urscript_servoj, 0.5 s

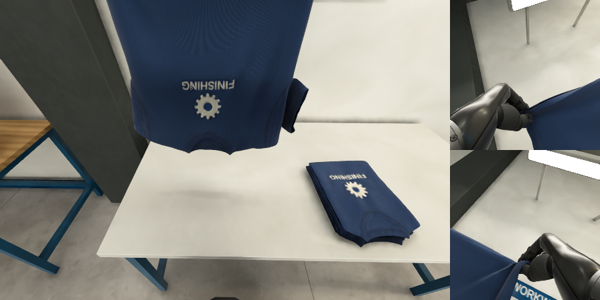R joints 119 35 -56 71 -119 49 -147, 564 -183 876, 83 37 -42, 44 4 90, 0, tips 16 38 125, 21 50 126, 5 49 125, -12 47 122, -28 49 109. L joints 110 32 -32 66 59 -58 14, 568 245 876, 82 -38 -43, -44 5 -89, 0, tips 15 -38 125, 20 -51 126, 4 -49 126, -13 -47 121, -28 -48 110. Torso joints 389. Base. Head 0 43. Camera 64 -1 686, 73 0 -68, 0 -100 0
servoj([2.0771, 0.6123, -0.9856, 1.2467, -2.0783, 0.8621, -2.5717]) # right
rq_move(255) # right
set_thumb([0.016, 0.038, 0.125]) # right
set_index([0.021, 0.050, 0.126]) # right
set_middle([0.005, 0.049, 0.125]) # right
set_ring([-0.012, 0.047, 0.122]) # right
set_little([-0.028, 0.049, 0.109]) # right
servoj([1.9171, 0.5549, -0.5613, 1.1545, 1.0243, -1.0181, 0.2384]) # left
rq_move(255) # left
set_thumb([0.015, -0.038, 0.125]) # left
set_index([0.020, -0.051, 0.126]) # left
set_middle([0.004, -0.049, 0.126]) # left
set_ring([-0.013, -0.047, 0.121]) # left
set_little([-0.028, -0.048, 0.110]) # left
set_torso([0.389])
set_base([0.000, 0.000, 0.0000])
set_head([-0.0011, 0.7530])

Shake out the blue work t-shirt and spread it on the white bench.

servoj([2.0829, 0.6208, -0.9831, 1.2662, -2.0810, 0.8737, -2.5604]) # right
set_thumb([0.019, 0.070, 0.110]) # right
set_index([0.019, 0.031, 0.117]) # right
set_middle([0.005, 0.041, 0.121]) # right
servoj([1.9190, 0.5636, -0.5585, 1.1750, 1.0237, -1.0291, 0.2502]) # left
set_thumb([0.019, -0.071, 0.109]) # left
set_index([0.019, -0.031, 0.117]) # left
set_middle([0.005, -0.040, 0.121]) # left
set_base([0.094, 0.006, -0.0020])
